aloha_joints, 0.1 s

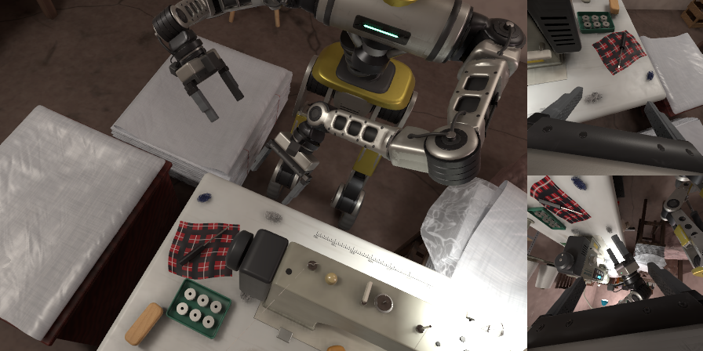R joints -21 53 35 128 109 -82 105, 319 -261 234, 28 76 -58, -93 6 -37, 110. L joints 90 -1 -119 110 -147 69 -72, 392 -103 101, 62 -29 -73, -43 -90 0, 110. Torso joints 403. Camera 802 13 926, -45 -15 -88, -41 91 5
[1.579, -0.021, -2.078, 1.921, -2.572, 1.211, -1.250, 1.00, -0.365, 0.919, 0.615, 2.238, 1.901, -1.427, 1.839, 1.00, 0.403]

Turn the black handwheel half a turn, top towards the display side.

[1.579, -0.021, -2.078, 1.920, -2.571, 1.210, -1.251, 1.00, -0.305, 0.962, 0.522, 2.207, 1.893, -1.377, 1.849, 1.00, 0.403]
